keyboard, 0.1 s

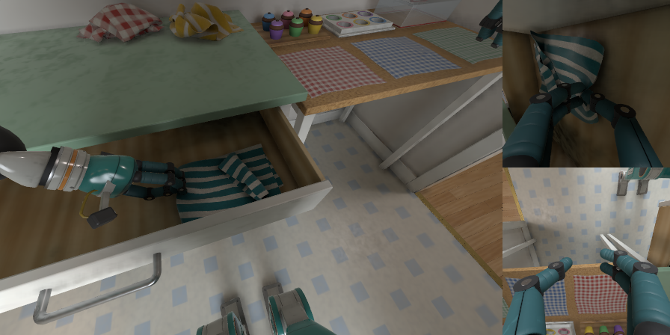R 388 97 307, 0 100 0, -96 0 -29, 40, tips 0 -29 145, 12 28 147, -12 28 147. L -158 322 155, 61 77 19, -74 64 -22, 0, tips 0 2 144, 12 -11 146, -12 -11 145. Base. Head -17 57. Camera 1030, 0 84 54, 100 0 0

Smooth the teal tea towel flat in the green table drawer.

L> a3 f2 s1
